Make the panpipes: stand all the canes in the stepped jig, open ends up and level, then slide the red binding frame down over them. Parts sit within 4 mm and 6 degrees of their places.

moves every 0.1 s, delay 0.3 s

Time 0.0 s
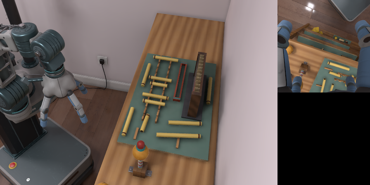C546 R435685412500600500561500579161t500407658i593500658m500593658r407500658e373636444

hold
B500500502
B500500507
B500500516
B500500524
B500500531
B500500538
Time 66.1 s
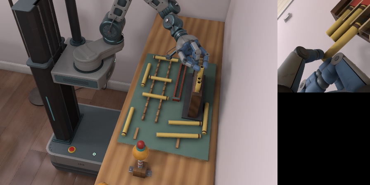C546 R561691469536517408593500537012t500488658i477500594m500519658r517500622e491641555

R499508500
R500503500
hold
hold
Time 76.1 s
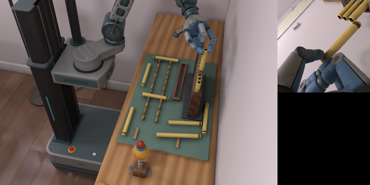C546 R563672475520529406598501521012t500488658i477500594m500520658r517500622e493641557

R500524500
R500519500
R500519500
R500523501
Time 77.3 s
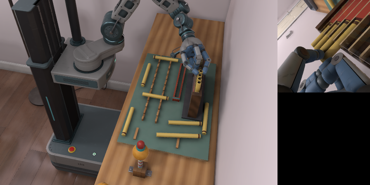C546 R563702475520529406598500521012t500488658i477500594m500520658r517500622e502647557

hold
Rt500488499m500507500
Rt500489498m500508499
Rt500489498
Rt500495500
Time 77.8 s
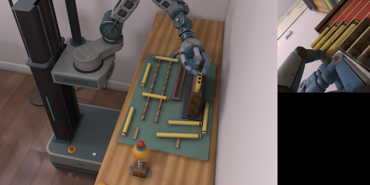C546 R563702475520530406598500521012t500488658i477500594m500520658r517500622e502647557

Rt500500501m500501500
Rt500503501m500499500
Rt500503501
hold
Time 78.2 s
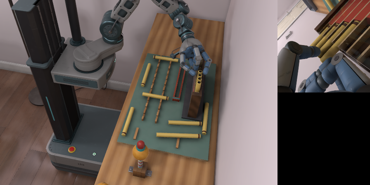C546 R563702475520530407598501521032t500477656i477500594m500527657r517500622e502647557

hold
hold
hold
hold
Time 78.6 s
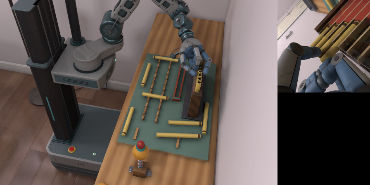C546 R563702475520530407598501521028t500479657i477500594m500526657r517500622e502647557

hold
hold
R500495502
R499490505
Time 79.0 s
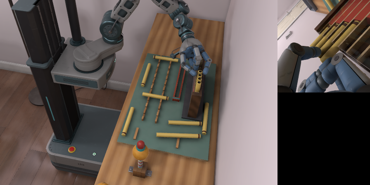C546 R563702475520530407598501521028t500479657i477500594m500526657r517500622e502647557

R497487514503500496500
R494487522509501490500
R489493523516503483500
R484502520521505479500
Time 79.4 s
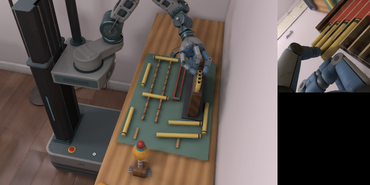C546 R562700476520530407598501521028t500479657i477500594m500526657r517500622e501646558

R480511511525509478500
R478518504527512479500
R475523497527514480500
R473525494527516482500
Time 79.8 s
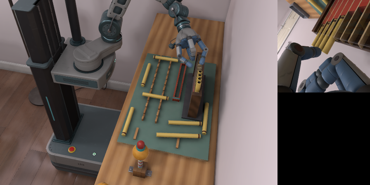C546 R558698485524543413596475514028t500480657i477500594m500526657r517500622e488641561

R471525494526518484500
R470526493526519485500
R469526493525521486500
R468525494525522487500
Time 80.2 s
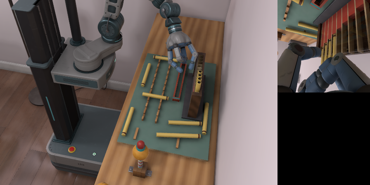C546 R548707485525567430584449481028t500480657i477500594m500526657r517500622e475637559

R468524495524523488500
R467523495524524488500
R467522496523525489500
R467521497523526490500
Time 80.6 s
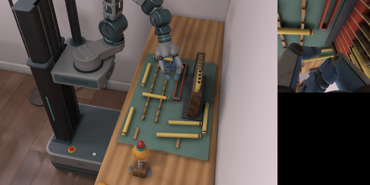C546 R535719483522584450560448439028t500480657i477500594m500526657r517500622e469636557

R468519499522526490500
R469517499521526490500
R472514500519524491500
R477512501516521493500
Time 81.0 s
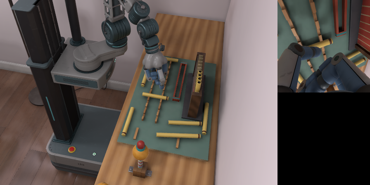C546 R521729482522593472524467409028t500480657i477500594m500526657r517500622e470636554

R484508501512515495500
R490505501507510497500
R495502500503505498500
hold
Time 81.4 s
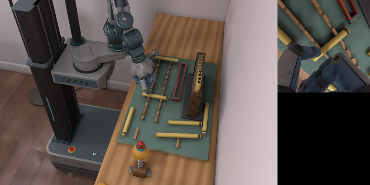C546 R508735483529595491484495401028t500480657i477500594m500526657r517500622e473636547

hold
hold
R500507500
R500513500e496501491
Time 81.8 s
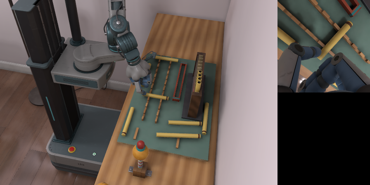C546 R507736483531595493477500403028t500480657i477500594m500526657r517500622e474636546

R500514500
R499512502
R500511499
R501510499
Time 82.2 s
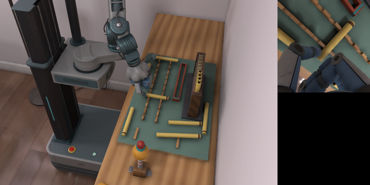C546 R507740483530595493478500403028t500480657i477500594m500526657r517500622e473636543

R500506501
hold
hold
hold
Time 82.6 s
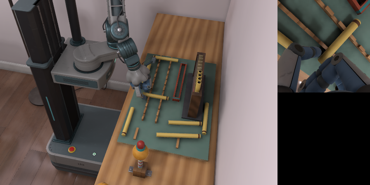C546 R507744483530595493477500403028t500480657i477500594m500526657r517500622e473636541

Rt500509500m500492500
hold
hold
hold
Rt500503499m500495499
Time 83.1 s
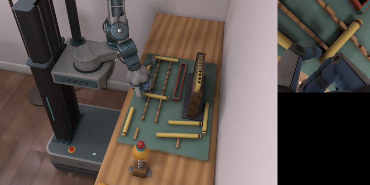C546 R507744483530595493477500403017t500486658i477500594m500521658r517500622e473636541

Rt500505498m500492498
Rt500506498m500490497
Rt500507498m500489496
Rt500507497m500487495
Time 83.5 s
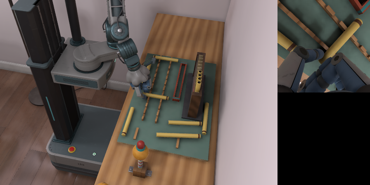C546 R507744483530595493477500403014t500487658i477500594m500520658r517500622e473636541

Rt500508496m500486493
hold
hold
R500496500501501500500
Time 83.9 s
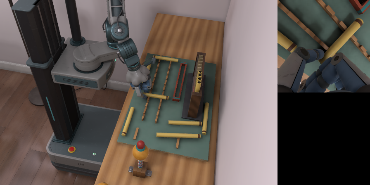C546 R507744483530595493477500403013t500488658i477500594m500519659r517500622e473636541

R500490500501500500500
R499484498497495503500
R498482495493488508500
R502482493489480511500
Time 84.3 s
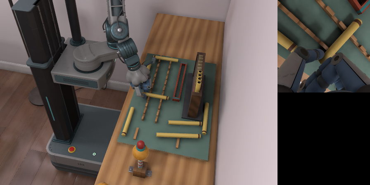C546 R507743483530595493477501403012t500488658i477500594m500519659r517500622e473636541

R508483493487475511500
R514483493486472511500
R517483494485471512500
R520482494484471511500
